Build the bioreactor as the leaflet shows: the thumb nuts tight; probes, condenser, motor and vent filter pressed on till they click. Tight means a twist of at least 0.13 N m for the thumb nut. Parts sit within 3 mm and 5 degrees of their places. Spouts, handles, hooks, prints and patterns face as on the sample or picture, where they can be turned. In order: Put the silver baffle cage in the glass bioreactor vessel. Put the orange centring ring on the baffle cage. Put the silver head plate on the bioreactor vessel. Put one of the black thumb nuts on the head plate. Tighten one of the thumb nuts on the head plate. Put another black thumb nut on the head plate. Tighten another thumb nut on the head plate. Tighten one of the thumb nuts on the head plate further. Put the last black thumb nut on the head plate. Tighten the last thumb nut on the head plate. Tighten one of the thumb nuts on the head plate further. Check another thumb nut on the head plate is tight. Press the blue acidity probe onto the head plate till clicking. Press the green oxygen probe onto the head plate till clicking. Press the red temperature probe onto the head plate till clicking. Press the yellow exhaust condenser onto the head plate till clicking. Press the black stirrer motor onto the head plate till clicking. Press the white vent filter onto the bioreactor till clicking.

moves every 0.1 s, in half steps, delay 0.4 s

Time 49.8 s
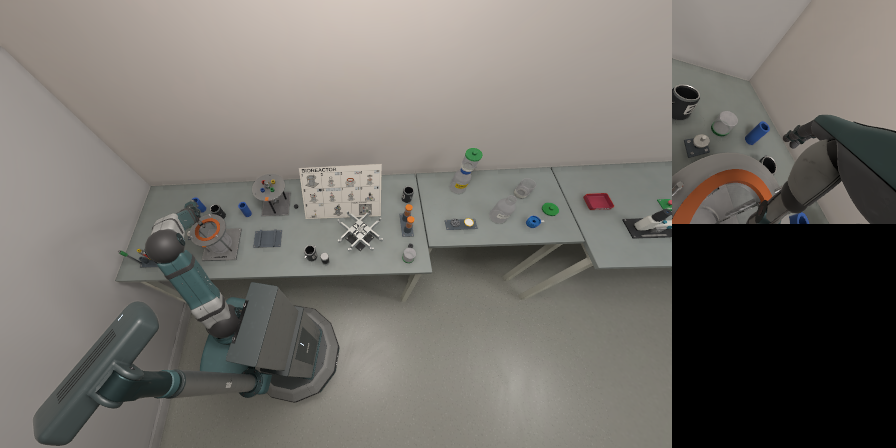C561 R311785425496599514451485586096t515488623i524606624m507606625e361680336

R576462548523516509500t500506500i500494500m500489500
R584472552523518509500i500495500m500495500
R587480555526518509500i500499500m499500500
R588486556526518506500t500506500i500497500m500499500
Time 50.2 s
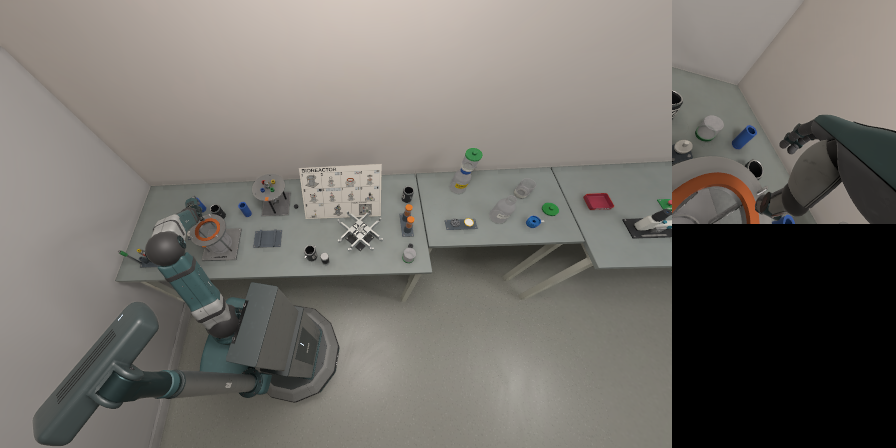C561 R315778429493597523455476586067t515507624i523589625m506591625e365677333

R589490558525518505500t500502500i500499500m500498500
R589492558515518503500t500506500i500497500m500495500
R590494559500518500500t500497500i501500500m500499500
R588498559485518497500i500501500
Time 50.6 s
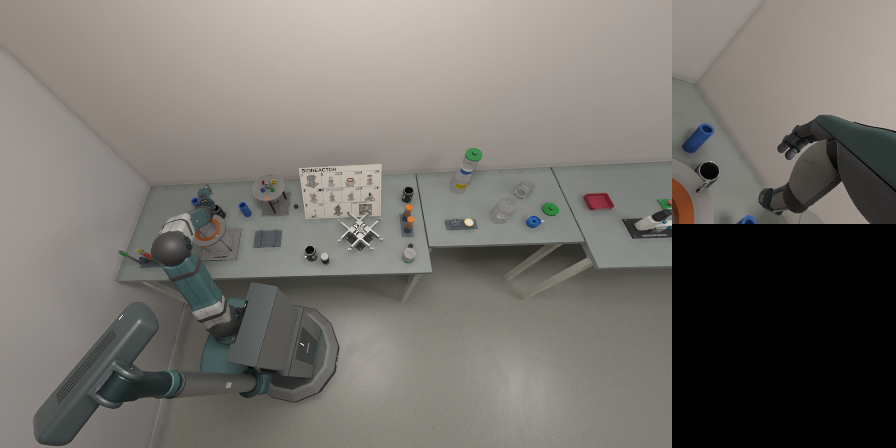C561 R332772440490591541468458585053t515513624i523581625m506582625e370676334

R583500560475516495500
R583504560469514495500
R583506560468514496500
R582512559466514497500
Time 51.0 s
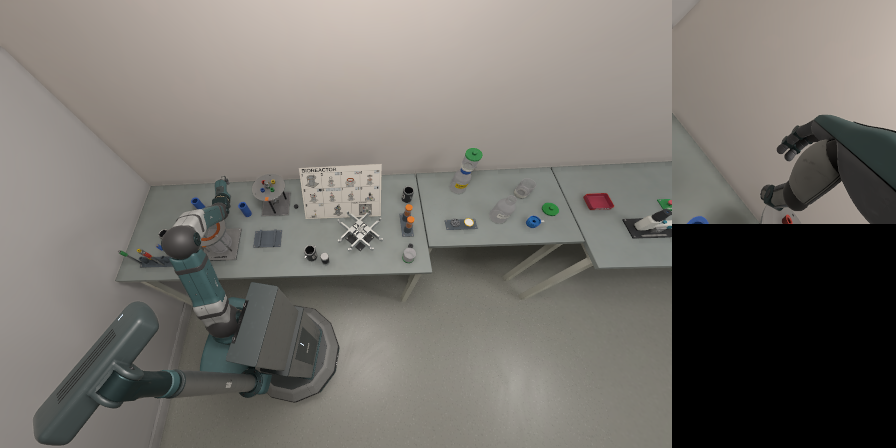C561 R347770451493586551479449583047t515517624i523579625m506579625e374679339

R581518560467514499500
R575528554470512499500
R565538545472510498500
R546540532476506500500
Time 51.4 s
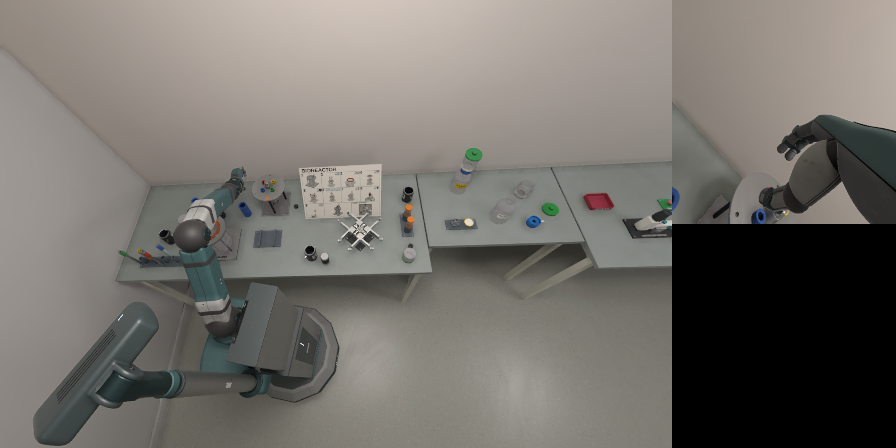C561 R367771465501595531489469594051t515514624i523580625m506580625e378684347

R524534519484502500500
R511522507492502499500
hold
R502500499500500500500
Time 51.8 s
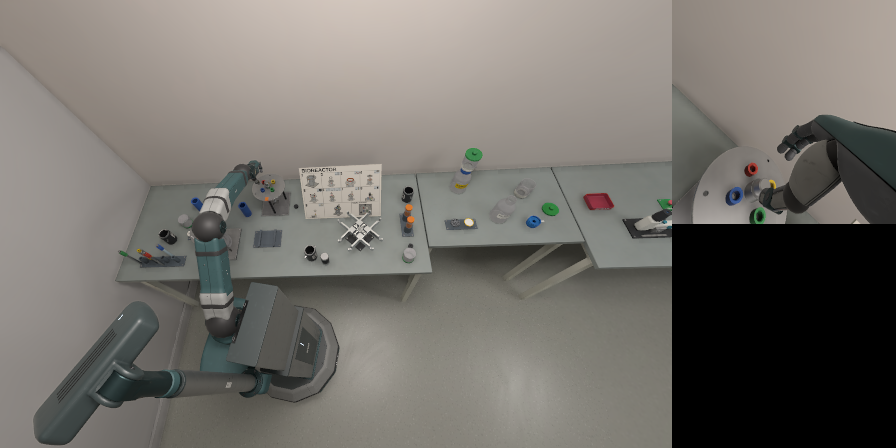C561 R382777476504600508497492600052t515514624i523580625m506580625e383695360

hold
hold
R500512500
R498530501
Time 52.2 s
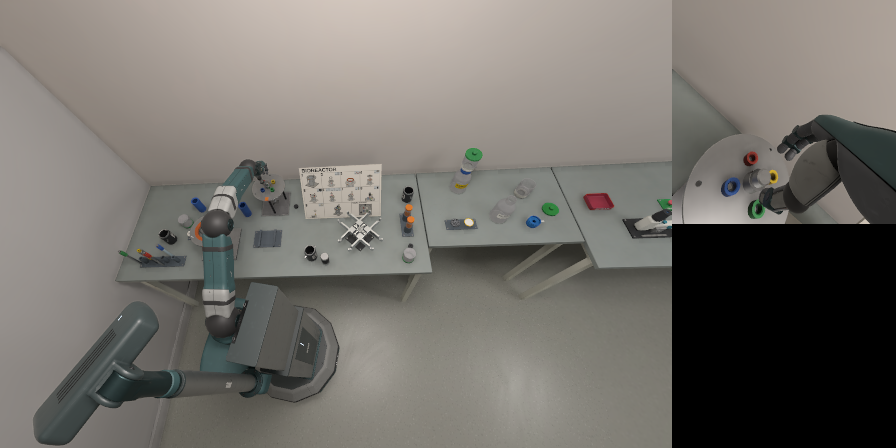C561 R385782478504600499499501600052t515514624i523580625m506580625e384701365

R498546501
R499554498
R499552498
R500544500
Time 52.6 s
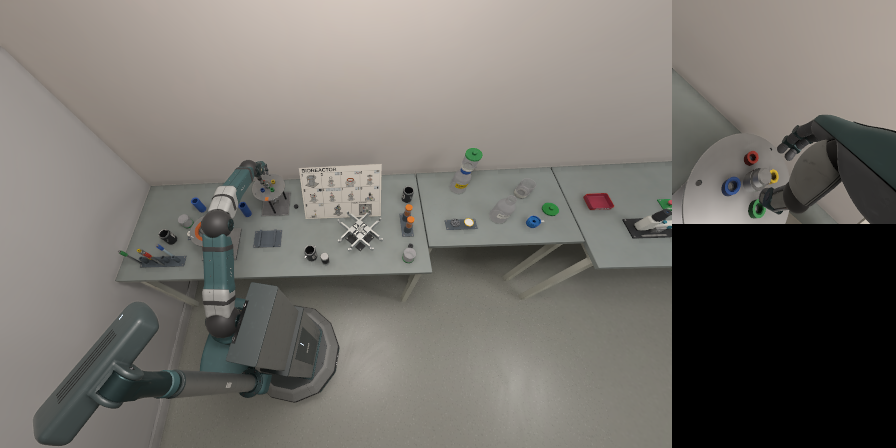C561 R385784478504600500498500600052t515514624i523580625m506580625e384702365

R500530500
hold
hold
Rt500501500i500499500m500499500
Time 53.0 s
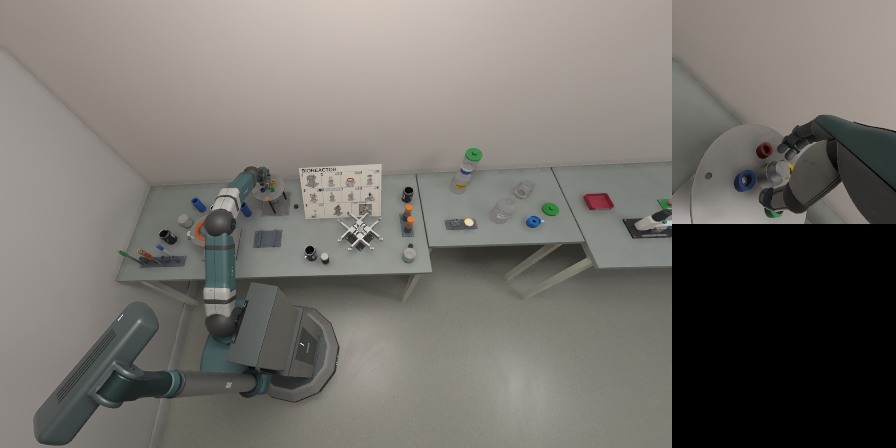C561 R385794478504600500498500600052t515514624i523580625m506580625e384705368

R500500500t500505500i500495500m500495500
hold
Rt500505500i500495500m500495500
Rt500504500i500495500m500495500
Rt500503500i500495500m500495500
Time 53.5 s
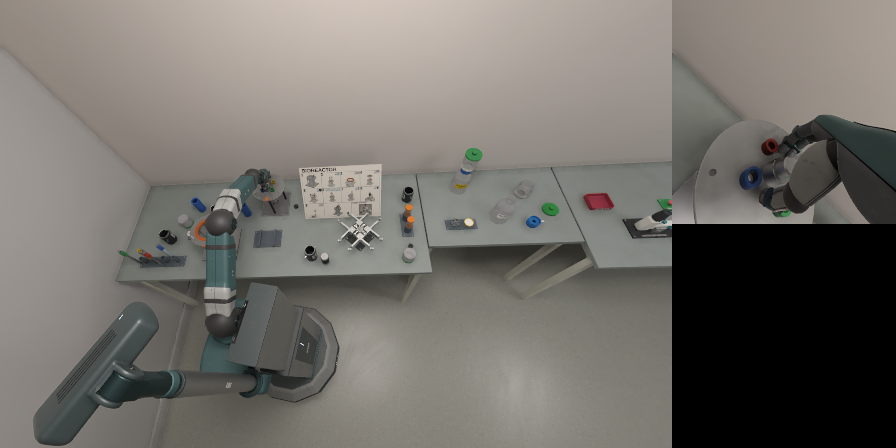C561 R385797478504600500498500600051t515514624i523580625m506580625e384707369

Rt500503500i500495500m500495500
Rt500503500i500495500m500495500
Rt500499500i500495500m500495500
Ri500494500m500494500
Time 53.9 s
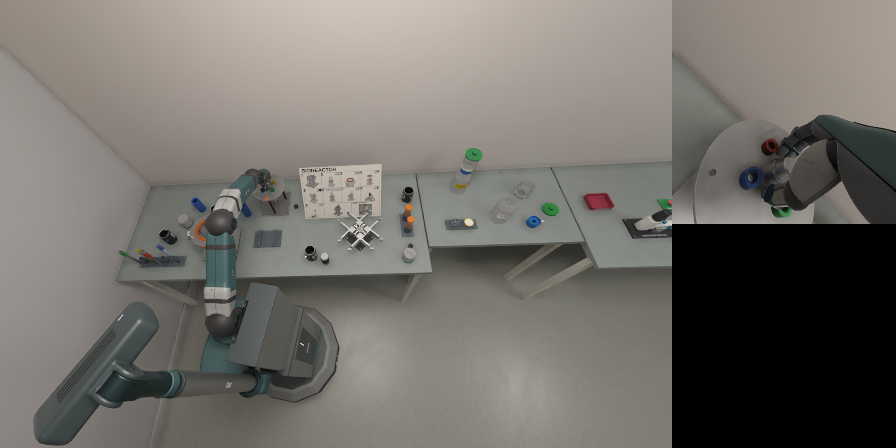C561 R385797478504600500498500600040t515519624i523575625m506574625e384707369

Ri500494500m500494500
Ri500494499m500494499
Ri500493499m500493499
Ri500493499m500494499
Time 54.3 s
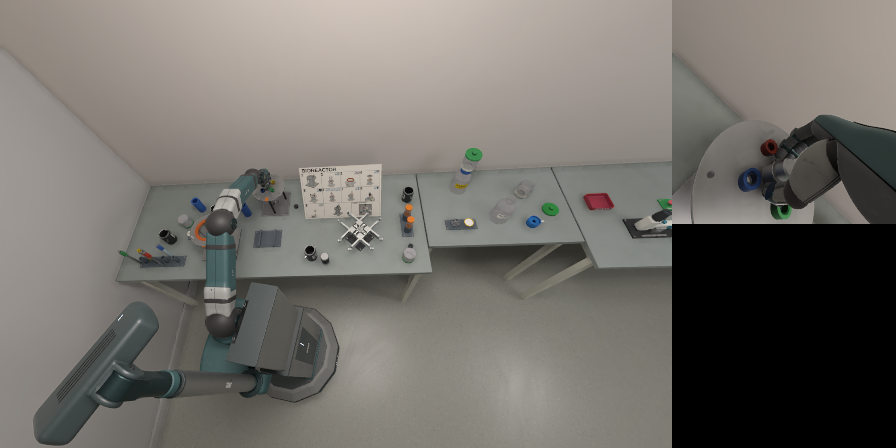C561 R385797478504600500498500600034t515520624i523570626m506569626e384707369

Ri500494500m500494500
Ri500494500m500495500
Ri500493500m500494500
Ri500492499m500498499
